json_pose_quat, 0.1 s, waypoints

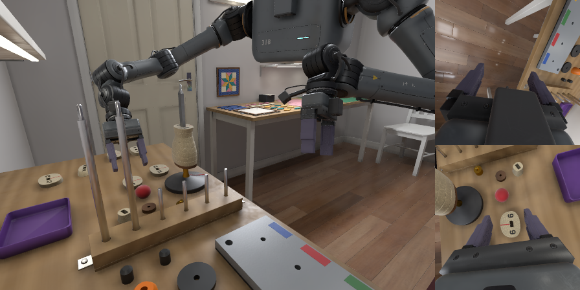R 599 -172 66, 18 59 -78, 96 -29 0, 66. L 329 224 122, 31 18 -93, 95 -10 30, 94. Base. Camera 854 387 297, -70 -64 -31, -67 74 -2
{"right": {"position": [0.599, -0.172, 0.066], "rotation": [0.196, -0.758, -0.564, -0.264], "gripper": 0.066}, "left": {"position": [0.329, 0.224, 0.122], "rotation": [0.042, 0.721, 0.669, 0.177], "gripper": 0.094}, "base": [0.000, 0.000, 0.000]}

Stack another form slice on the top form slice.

{"right": {"position": [0.598, -0.172, 0.025], "rotation": [0.195, -0.758, -0.563, -0.265]}, "left": {"position": [0.329, 0.224, 0.123], "rotation": [0.043, 0.723, 0.666, 0.178]}}
